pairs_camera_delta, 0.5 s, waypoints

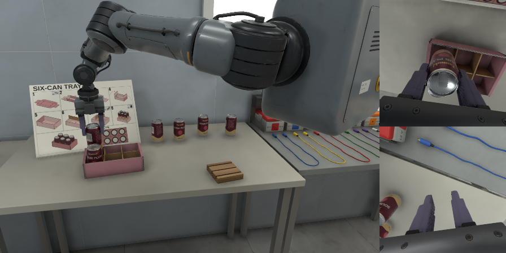R 358 -55 1149, -2 93 37, 66 29 -69, 32. L -354 16 959, -1 93 36, 95 -10 28, 52. Base. Camera 511, 2 -93 -36

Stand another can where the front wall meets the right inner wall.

R: position x=+0 y=+0 z=+0 | L: position x=-1 y=+54 z=+20 rotation rx=+0.0 ry=-0.1 rz=-0.1 grip=+12 | base forward=+0 left=+0 turn_left=+0.0
